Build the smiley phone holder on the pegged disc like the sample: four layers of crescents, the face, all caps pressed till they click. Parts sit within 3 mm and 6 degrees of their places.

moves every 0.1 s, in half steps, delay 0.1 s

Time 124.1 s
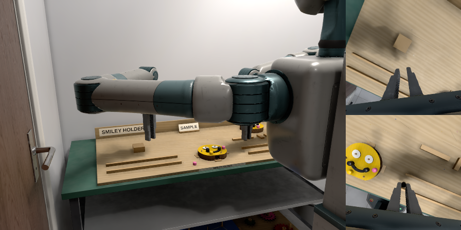C516 R574611536501600499586499551013e656528564 L473607530501600500560499580021e442541451

R343500488502482503500
R372506489502484503500
R404510493502488503500
R446516496
R474518499
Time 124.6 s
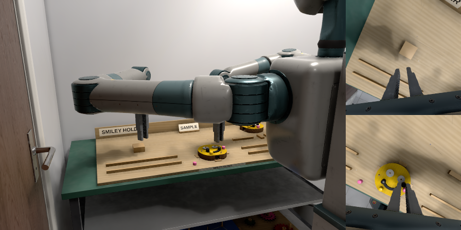C516 R546612534501600500579499561013e627530560 L467607530500600500560499580021e442541449

R493514500
hold
L502498499
hold
hold
hold
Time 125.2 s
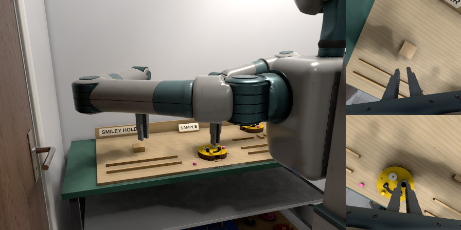C516 R544614534500600500579500561013e624532559 L467606530500600500560500580021e442541449

R504498500
R507498500 L504498500
R509498499e503496501
R506498499
L504496500
hold
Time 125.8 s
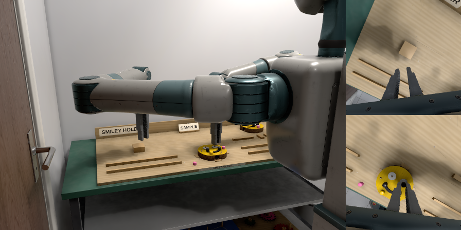C516 R545614534500600500579500561013e625532560 L467607530500600500560500580021e442541449

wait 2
R502500499
R503504501
R503508501
R503512501
R502510499
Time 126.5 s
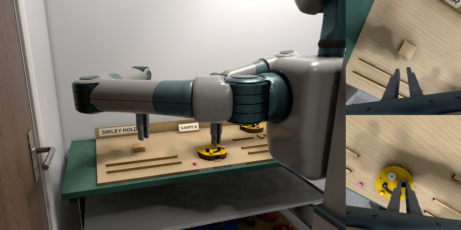C516 R545615534500600500579500561013e624532560 L467606530500600500560500580021e442541449

R503508498
hold
R503500498
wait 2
R502506499
R502514499
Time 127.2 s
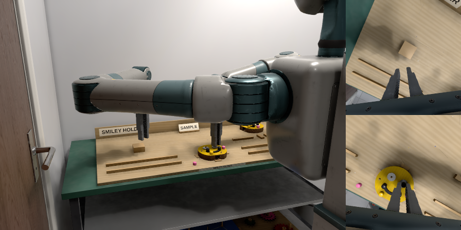C516 R545617534500600500579500561013e624533560 L467606530500600500560500580021e442541449

R502522499
R502528499
hold
R503526498
hold
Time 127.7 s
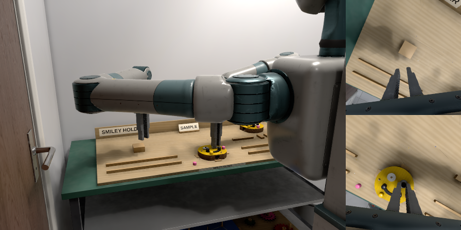C516 R545617534500600501579500561013e624534560 L468606530500600501560499580021e442541449

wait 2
R503514498
R503506498497500499510
R503504498497500499507
R503502498
hold
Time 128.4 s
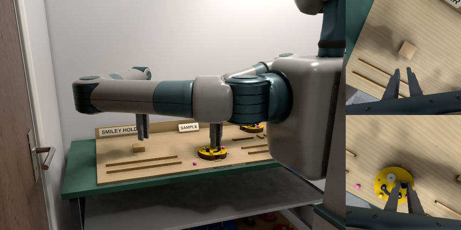C516 R545619534500600500579500561020e624535560 L467607531500600500560500580021e442541449

R503492498 L507496496500500500505
R503478498 L520498490
R503464501 L538498482
R505464501 L572498465
R515474502500502500500 L607498449
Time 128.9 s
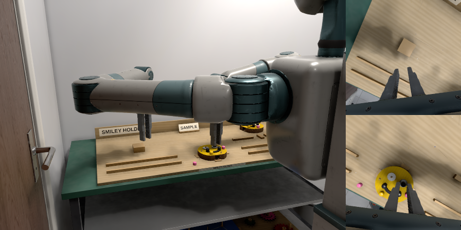C516 R545615534500600500579500561020e625533560 L471606529500600500560500580026e442541449

R544486511500504500500e536486509 L634498435
R577494523500508500505 L648500428
R613498536500514500500 L655508427
R640500546500518500500 L656522426
R657498550500520500500e655498516 L647550429
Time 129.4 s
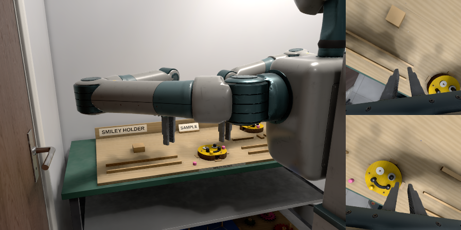C516 R558613539500600500582500557025e635530562 L498607516500600501560499580026e442542451

R662498551499520498500e666494507 L632572436
R662498551499520498500e668496496 L597570452
R662500551499518498500e668498484 L563552469
R662498551500518500500 L532528483
R664498550502520499500
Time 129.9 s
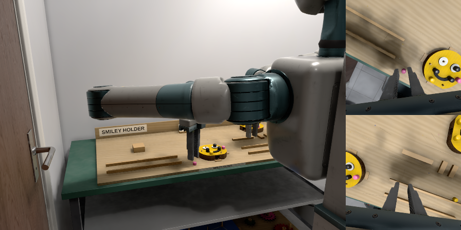C516 R590613550499600500589501545025e669529564 L519619506500600500560500580026e447550461

R664498550501520497500
R664502550499520498500
R657512550499520498500e642512437
R646528544499518498500e629518435
R615538535501514497500e589522450
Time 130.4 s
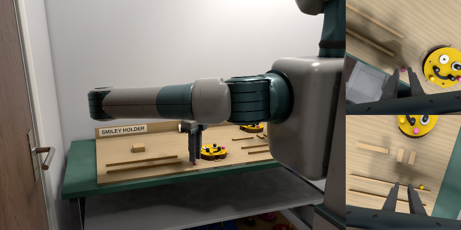C516 R623614561499600500595501532025e704531553 L520620506500600500560500580026e448551462

R583544524502510499500e560522464
R545532512e526516482
R520516506 Le502496503
hold
hold
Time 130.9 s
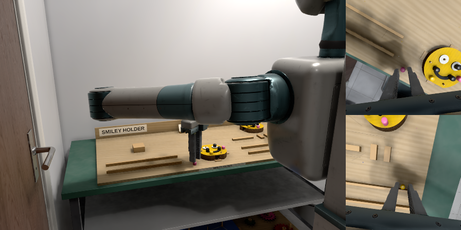C516 R637620565500600500596500527025e718534546 L520620506500600500560500580026e448551462

hold
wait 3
R496498498 L498500497
hold
R496498498
hold
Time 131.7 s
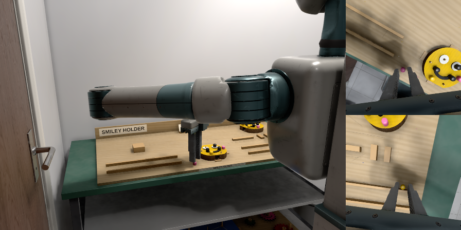C516 R637620565500600500596500527025e717534546 L520620506500600500560500580026e447550462

hold
hold
R501504497 L501504497
R501512497 L501510497
R501516497 L501516497
R501518497 L499518498
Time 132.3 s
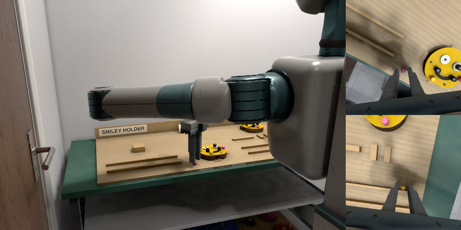C516 R636621565500600500596500527025e717534546 L520621505500600500560500580026e447551462

L499512498501500502500
L499506498
hold
hold
hold
R501498497500500500474 L501500497500500500474
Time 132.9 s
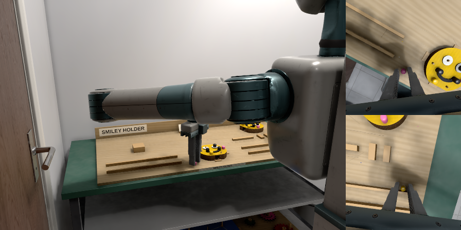C516 R636624565500600500596500527025e717535546 L520624505500600500560500580026e448552462

hold
hold
hold
hold
hold
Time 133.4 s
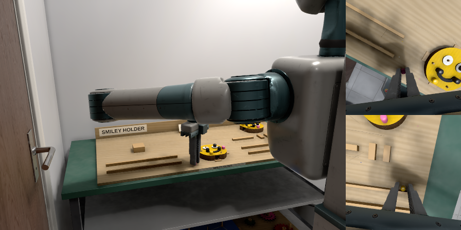C516 R637624565500600500596500527023e717535546 L520624505500600500560500580013e448552462

hold
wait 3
L502474503500498500500
L507452512500492500500
L519436540500476500500
L532438567500460500500
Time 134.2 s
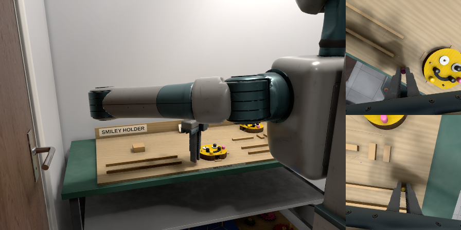C516 R636624565500600500596500527013e717535546 L521619507500600500558500582013e448551463

L542456589500448500500
L546476594501444502500
L535490572503456501500
L523498545503472501500
L509506518
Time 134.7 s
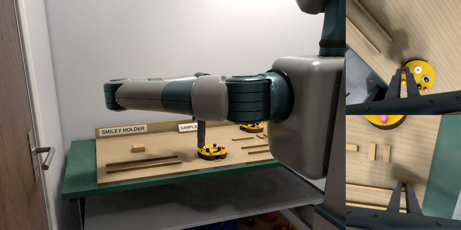C516 R637624565500600500596500527013e717535546 L528613523499600500528501596013e456547478

L502514503
L499514498
hold
hold
hold
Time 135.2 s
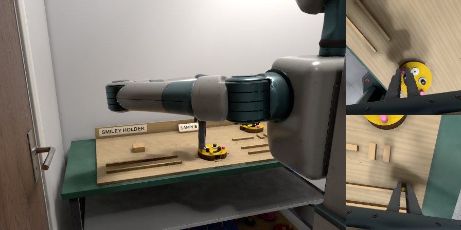C516 R637624565500600500596500527013e717535546 L529615525499600500525500597013e457549479

hold
L499502498e501496502
L499506498
L499510498
L499512498
L499510498
L499506498
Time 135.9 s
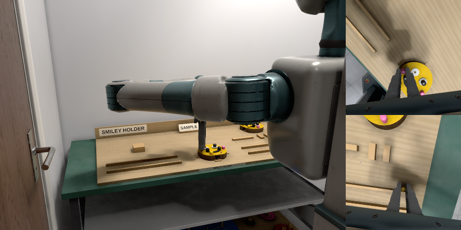C516 R637624565500600500596500527013e717536546 L529616525499600500525500597013e457549479

hold
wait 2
L499508498
L499516498
L499522498
L499528498
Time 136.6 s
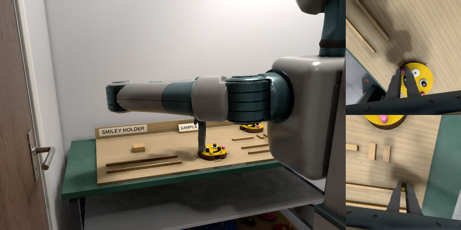C516 R637623565500600500596500527013e717536546 L529617525499600500525500597013e457549479

L499528498
hold
hold
L499516498
L499508498499500498510
L499506498500500500507
